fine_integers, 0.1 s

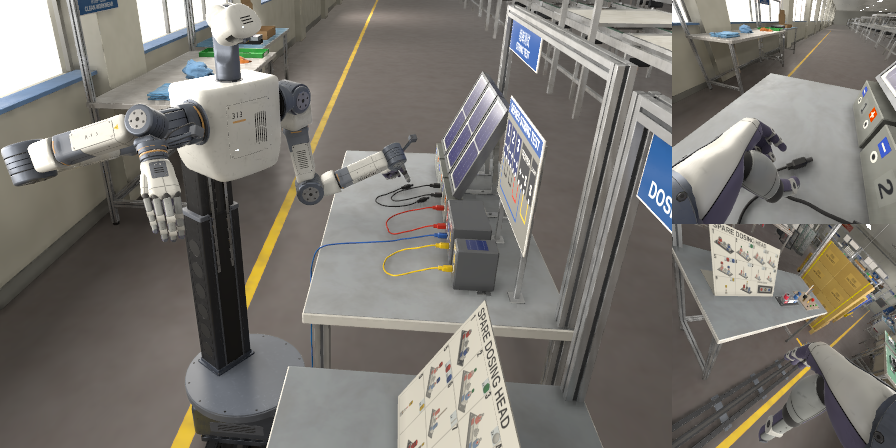R 363 -422 325, 0 0 -100, 91 -42 0, 96, tips 15 -12 123, 21 106 124, 4 106 125, -13 107 122, -28 104 102. L 212 671 63, 17 59 -79, 96 -27 0, 26, tips 15 -18 124, 15 -76 125, 6 -43 74, -10 -40 66, -21 -39 59. Base. Camera 1333 -987 863, -59 67 -45, 75 66 0
36315,-42210,32530,-26457,-16903,-22,9600,1495,-1205,12306,2111,10565,12424,395,10633,12532,-1254,10669,12162,-2810,10438,10221,21232,67142,6273,-21140,-15950,-7273,2640,1490,-1812,12447,1536,-7556,12549,635,-4347,7411,-982,-4023,6597,-2109,-3864,5932,0,0,0

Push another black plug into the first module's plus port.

36326,-42209,32526,-26458,-16901,-13,9600,1492,-1200,12307,2112,10562,12425,393,10631,12533,-1256,10666,12164,-2811,10436,10223,21169,67231,5827,-21209,-15876,-7283,2620,1419,-1776,12447,1500,-7609,12580,636,-4350,7424,-991,-4026,6580,-2077,-3868,5934,-5,-2,1
